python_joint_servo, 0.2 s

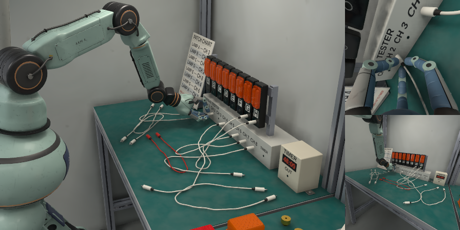R joints -24 62 90 -142 41 -19, 667 211 39, 85 -4 -52, -52 2 -85, 17, tips 0 -17 143, 13 6 146, -15 8 146. Torso joints 280. Base. Camera 23 -1136 681, 32 86 -40, 94 -35 -2
arm.servo_j([-0.415, 1.074, 1.564, -2.485, 0.721, -0.324])
arm.gripper.move(0.017)
arm.move_thumb(0.000, -0.017, 0.143)
arm.move_index(0.013, 0.006, 0.146)
arm.move_middle(-0.015, 0.008, 0.146)
torso.move(0.280)
base.move(0.000, 0.000, 0.000)

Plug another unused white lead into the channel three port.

arm.servo_j([-0.470, 0.948, 1.727, -2.311, 0.709, -0.306])
arm.gripper.move(0.024)
arm.move_thumb(0.000, -0.019, 0.145)
arm.move_index(0.019, 0.010, 0.146)
arm.move_middle(-0.018, 0.010, 0.146)
